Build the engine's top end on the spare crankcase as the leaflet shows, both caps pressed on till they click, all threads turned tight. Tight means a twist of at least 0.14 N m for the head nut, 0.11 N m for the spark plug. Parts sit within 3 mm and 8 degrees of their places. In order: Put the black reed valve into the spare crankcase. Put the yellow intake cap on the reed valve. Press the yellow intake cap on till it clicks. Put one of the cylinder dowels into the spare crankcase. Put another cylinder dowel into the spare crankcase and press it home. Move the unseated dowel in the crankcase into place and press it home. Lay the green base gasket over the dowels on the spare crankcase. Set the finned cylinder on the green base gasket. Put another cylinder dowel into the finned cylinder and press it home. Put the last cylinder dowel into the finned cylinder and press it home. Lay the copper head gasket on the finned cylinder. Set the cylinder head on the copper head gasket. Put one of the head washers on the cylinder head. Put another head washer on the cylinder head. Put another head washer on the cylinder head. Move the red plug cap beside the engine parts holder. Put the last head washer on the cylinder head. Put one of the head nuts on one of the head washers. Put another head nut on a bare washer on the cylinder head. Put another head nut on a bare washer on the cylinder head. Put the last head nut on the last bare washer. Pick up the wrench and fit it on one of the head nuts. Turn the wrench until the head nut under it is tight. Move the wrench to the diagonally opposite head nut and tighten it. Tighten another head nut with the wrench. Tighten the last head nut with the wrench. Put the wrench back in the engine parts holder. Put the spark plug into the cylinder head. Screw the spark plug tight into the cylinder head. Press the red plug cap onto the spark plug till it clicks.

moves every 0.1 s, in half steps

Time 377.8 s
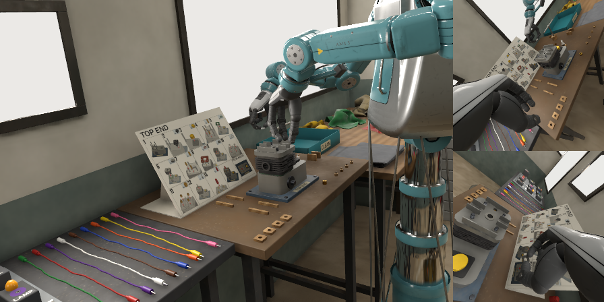C515 R525575595499600500416500445004t518532607i519559608m507544565e611539631 L530554474500600500545500411018t515470624i521437626m504437626e589500402

R522480460498528499500
R524490451500534500500
R526498446500536500500
R527500444500536500500
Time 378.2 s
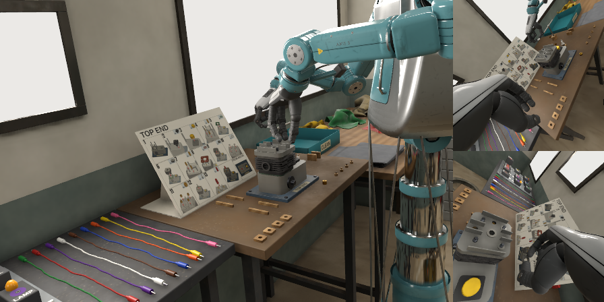C515 R530573585499600500406499467004t518532607i519559608m507544565e614544626 L530554474500600500545500411018t515470624i521437626m504437626e589500402

R529500445500536500500
R530500443500536500500
R529500445500536500500
R528502447500536500500
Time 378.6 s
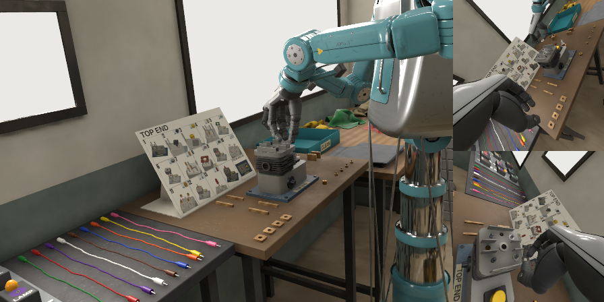C515 R535573575499600500401499489004t518532607i519559608m507544565e617551615 L530554474500600500545500411018t515470624i521437626m504437626e589500402

R525506448500536500500
R522516455500530500500
R518530464500524500500
R512538479501514498500
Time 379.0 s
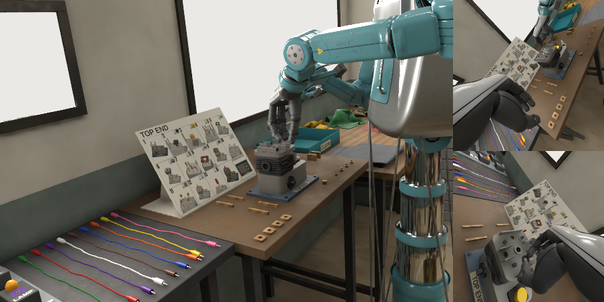C515 R540577564499600500401499513004t518532607i519559608m507544565e620555603 L530554474500600500545500411018t515470624i521437626m504437626e589500402

R507538490
R502526496
R500512500
R500502500
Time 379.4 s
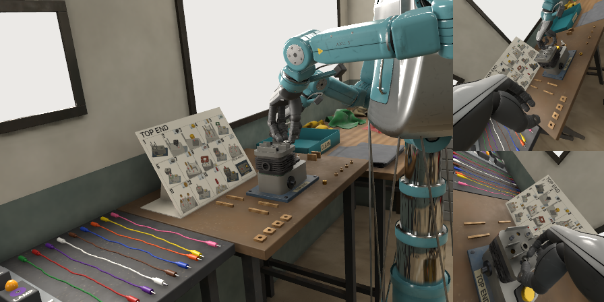C515 R541582564500600500401500514004t518532607i519559608m507544565e622556601 L530554474500600500545500411018t515470624i521437626m504437626e589500402

hold
hold
R499502502499500497500
R498504504497500497500
R497502503497500497500
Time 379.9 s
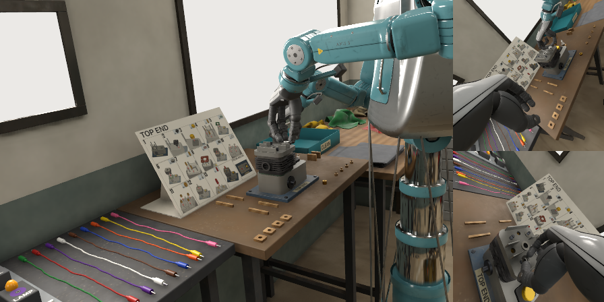C515 R541582564501600499401502514004t518532607i519559608m507544565e622556601 L530554474500600500545500411018t515470624i521437626m504437626e589500402

hold
hold
hold
R500504500
R500508500
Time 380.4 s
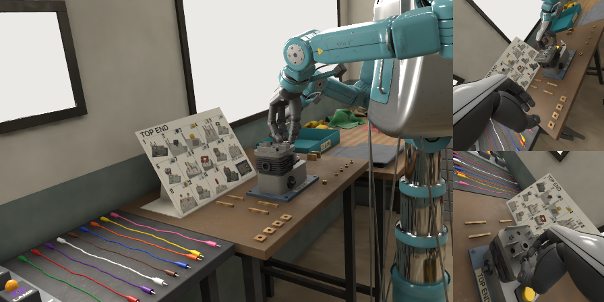C515 R540582564502600498401502514004t518532607i519559608m507544565e621556601 L530554474500600500545500411018t515470624i521437626m504437626e589500402

R502508501
R502508501
hold
hold
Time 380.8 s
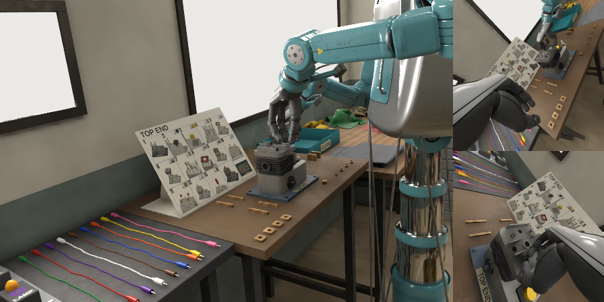C515 R541584564502600498401502514004t518532607i519559608m507544565e622556602 L530554474500600500545500411018t515470624i521437626m504437626e589500402

hold
R500506500
R500510500
hold
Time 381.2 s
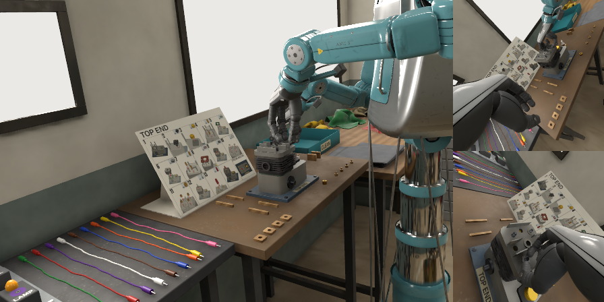C515 R541585564502600499401502514004t518532607i519559608m507544565e622556602 L530554474500600500545500411018t515470624i521437626m504437626e589500402

hold
hold
Rt500501499i500498499
Rt499500500i500499500
Rt500499500i500501500
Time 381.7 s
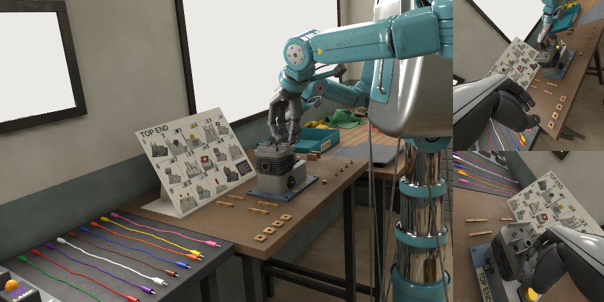C515 R541585564502600498401502514004t517532607i518559608m507544565e622556602 L530554474500600500545500411018t515470624i521437626m504437626e589500402

Rt500498500i500502500
Rt500497500i500503500
Rt500497500i499505500m500499504
Rm500500506
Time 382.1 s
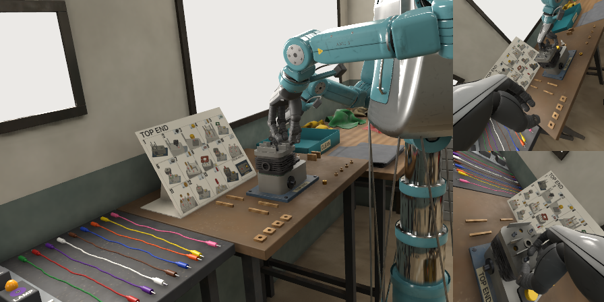C515 R541585564502600498401502514009t517529607i518563608m507544567e622556602 L530554474500600500545500411018t515470624i521437626m504437626e589500402

Rm500499507
Rm499500505
Rm499500504
hold
hold
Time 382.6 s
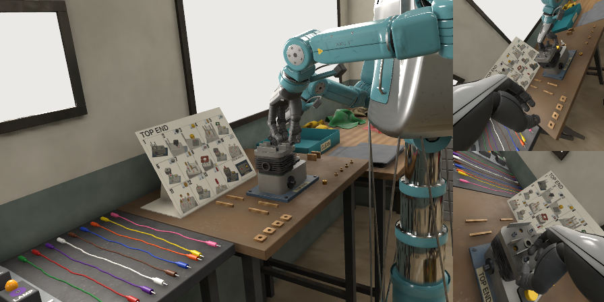C515 R541585564502600498401502514011t517529607i517565608m506543573e622556602 L530554474500600500545500411018t515470624i521437626m504437626e589500402

R500484500
R500468500
R500464504
R501472513
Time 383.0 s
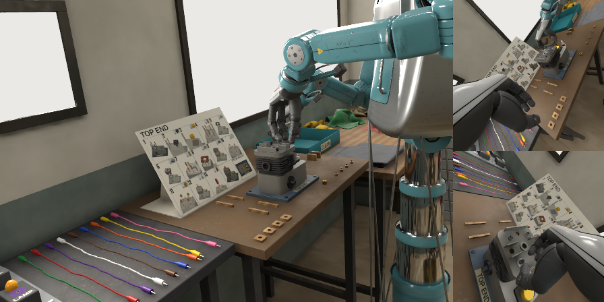C515 R541580564502600498401502514011t517529607i517565608m506543574e621556601 L530554474500600500545500411018t515470624i521437626m504437626e589500402

R505486533503496499500
R509494550504494500500
R511500564504494502500
R510500566504494502500
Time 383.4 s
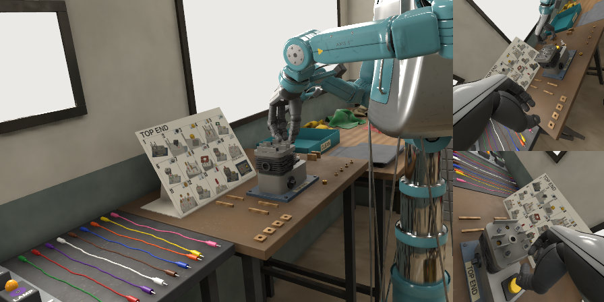C515 R542578574501600501401501511011t517529607i517565608m506543574e624554609 L530554474500600500545500411018t515470624i521437626m504437626e589500402

R511500555504494500500
R507500538
R502500521502498501500
R501500507
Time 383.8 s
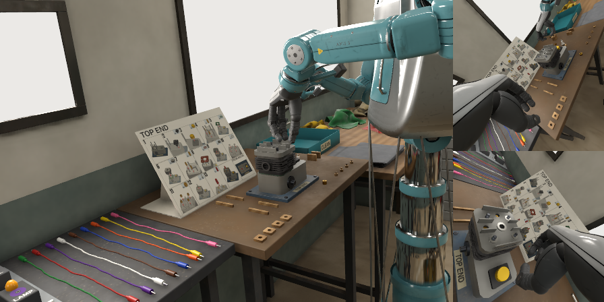C515 R544578583501600503400501508011t517529607i517565608m506543574e627553615 L530554474500600500545500411018t515470624i521437626m504437626e589500402

hold
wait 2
Rt500500501i500501502m500500501
Rt501493509i499509511m500501512
Rt501479517i501523517m499512533
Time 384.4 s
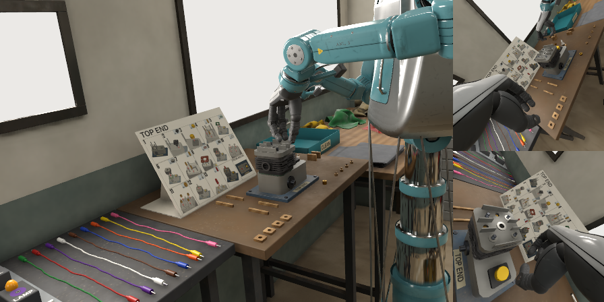C515 R544578583501600503400501507013t518527609i517568612m506543577e627553616 L530554474500600500545500411018t515470624i521437626m504437626e589500402

Rt501467515i504534513m498540546
Rt498468507i504527505m501561537
Ri506513500m502549517
Rt497490499i504506499m502528503
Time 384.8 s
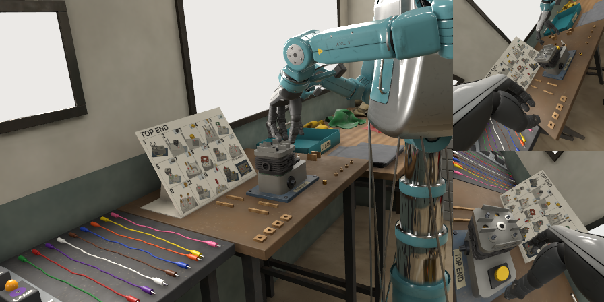C515 R544578583501600503400501507094t517491624i521603625m506597626e627553616 L530554474500600500545500411018t515470624i521437626m504437626e589500402

Rm501509499
hold
hold
R500486500t500508502i500495501m500495500
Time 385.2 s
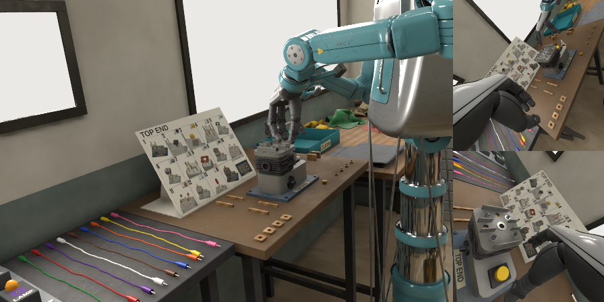C515 R544578583501600503400501507096t515488623i524606624m507606625e627553616 L530554474500600500545500411018t515470624i521437626m504437626e589500402

R500468500t500513501i500489501m500489500
R500446500t500514501i500488500m500487500
R500432500i500489500m500488500
R500428500i500488500m500488500e456488505
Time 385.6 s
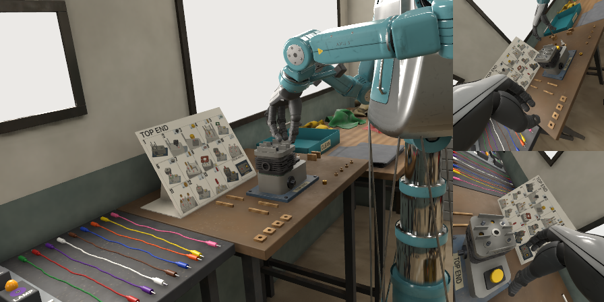C515 R544568583501600503400500508076t515502626i524592625m507593625e623552616 L530554474500600500545500411018t515470624i521437626m504437626e589500402

R500432500i500487500m500488500
R500446500t500501498i500488500m500488500
R500464500t500507499i500488500m500488500
R498480499t500511500i500495500m500495500
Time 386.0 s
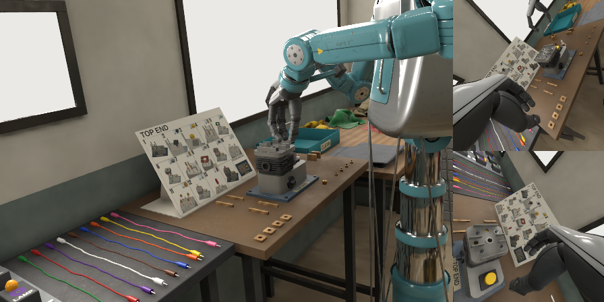C515 R544557583501600503400501507056t515506624i524577625m506578625e615550616 L530554474500600500545500411018t515470624i521437626m504437626e589500402

Rt500512500i500496500m500495500
Rt500512500i500498500m500497500
Rt500511499i499492499m500493499
Rt499500500i500499500m500499500
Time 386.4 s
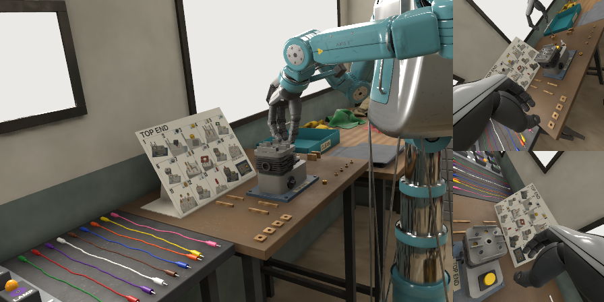C515 R544556583501600503400501507039t515519624i524573625m506573625e614550616 L530554474500600500545500411018t515470624i521437626m504437626e589500402

Rt500501500i501500500m500499500
Ri501503500m500502500 B501499503
Rm500501500 B504497513
Ri500501500 B507494528
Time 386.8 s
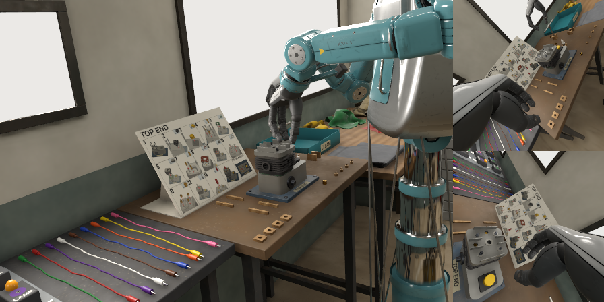C515 R542556582501600503400501506036t515521624i524572625m506572625e612550616 L530554473500600500547500412018t515470624i521437626m504437626e590500402

B511492542
B515489553
B517487562
B519486569
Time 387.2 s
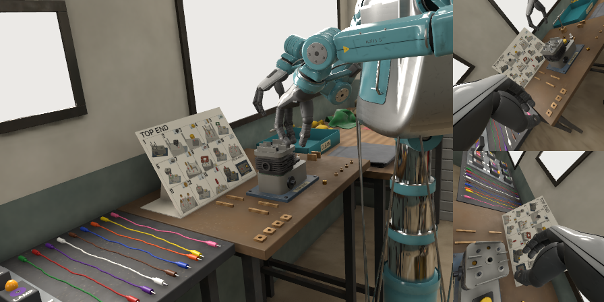C515 R530556572500600503400501490036t515521624i524572625m506572625e594550616 L534554462500600500560500420018t515470624i521437626m504437626e605500401

B520486572
R500500500 B520486571
B518487567
B516488561
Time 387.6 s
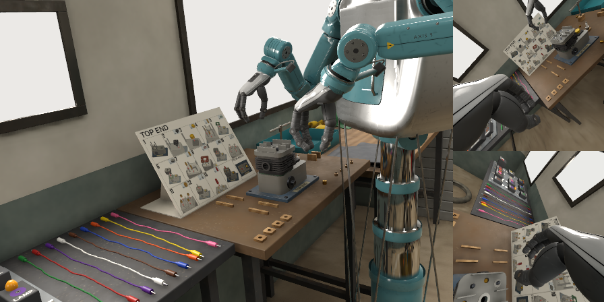C515 R514556555500600503405501469036t515521624i524572625m506572625e567550612 L542554449500600500576500434018t515470624i521437626m504437626e625500404

B514490552
B511492540
B507495526
B503498512
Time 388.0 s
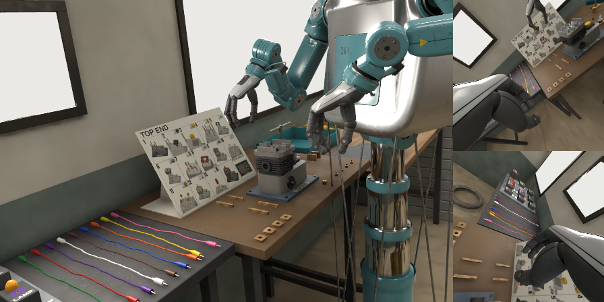C515 R507556544500600503410501457036t515521624i524572625m506572625e553550607 L548554442500600500583500445018t515470624i521437626m504437626e636500408

hold
hold
hold
hold
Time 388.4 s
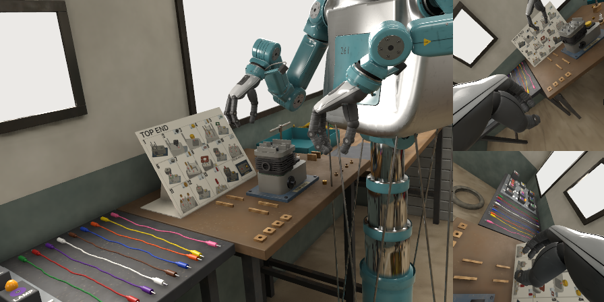C515 R507556543499600503410501457036t515521624i524572625m506572625e552550607 L549554442500600500583500445018t515470624i521437626m504437626e636500408

hold
hold
hold
R500508500e503510497 L500508500e500512500
R500522500e505526493 L500522500e501532503
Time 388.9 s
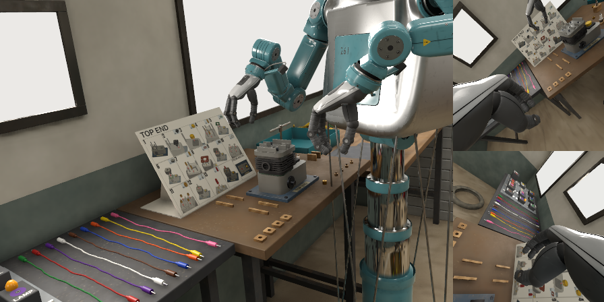C515 R507556543499600503410501457036t515521624i524572625m506572625e553550607 L549555442500600500583500445018t515470624i521437626m504437626e636501408

R500538500e506542492 L500538500e501550503
R500550500e510552493 L500550500e501558503
R500556500e511554494 L500556500e499560502
R500552500e510552493 L500552500e499556502
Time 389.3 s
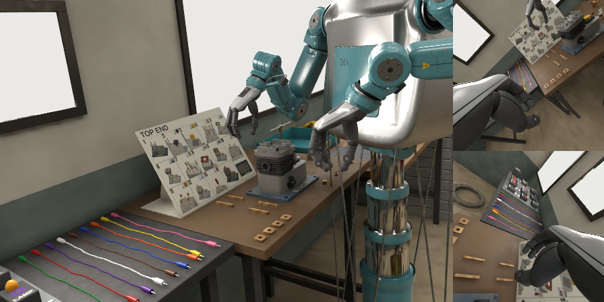C515 R507566543500600503410501457036t515521624i524572625m506572625e555560606 L549565442500600500584500445018t515470624i521437626m504437626e637512409

R500544500e503548493 L500546500e500550500
R500542500e503548493 L500542500e500550500
R500540500e502548490 L500538500e500548500
R500528500e496546485 L500528500e501544498
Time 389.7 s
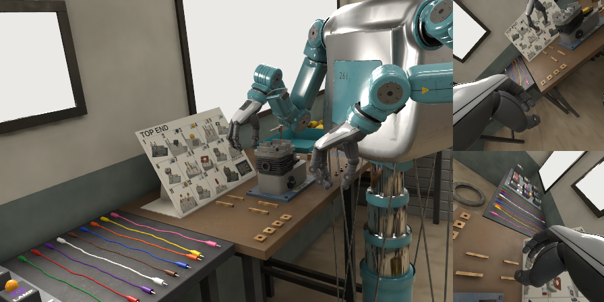C515 R507575543499600503410501457036t515521624i524572625m506572625e556571604 L549573442500600500583500445018t515470624i521437626m504437626e637523409

Re498528486 L500512500e500526500
hold
hold
hold
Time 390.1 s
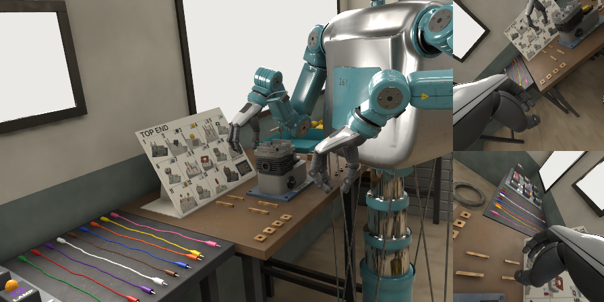C515 R507577543499600503410501457036t515521624i524572625m506572625e555574602 L549575442500600500583500445018t515470624i521437626m504437626e637526409

hold
hold
R500482500
R500462500
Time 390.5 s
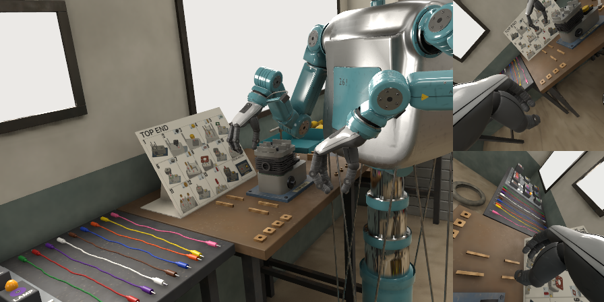C515 R507576543499600503410501457036t515521624i524572625m506572625e555574602 L549575442500600500583500445018t515470624i521437626m504437626e637526409

R500450500
R500446496e443472496
R500446496e399434545
R497434501e366388576
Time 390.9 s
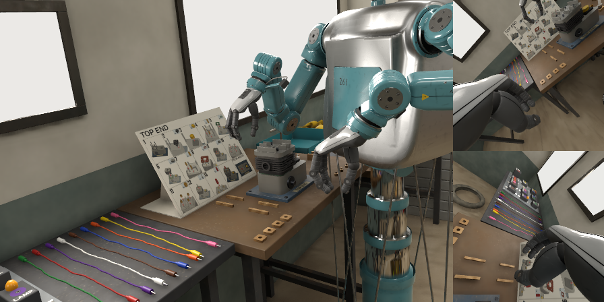C515 R507566542499600503410500457036t515521624i524572625m506572625e542567602 L549575442500600500583500445018t515470624i521437626m504437626e637526409

R497416507e365356572
R495412517e402366553
R490424533501498498500e449406545
R482448555502494501500e488446558
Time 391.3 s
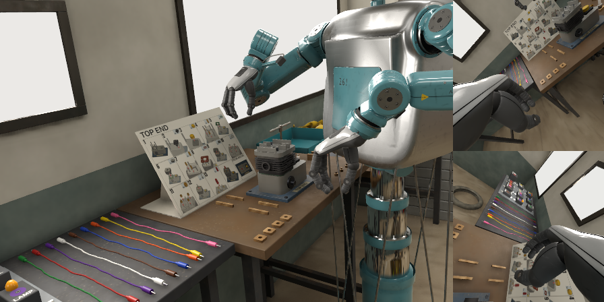C515 R506548546499600504410500457036t515521624i524572625m506572625e521541615 L549575442500600500583500445018t515470624i521437626m504437626e637526409

R472472577504490502500e518466587
R465490594505488504500
R462496601505488504500
R462500601505490504500
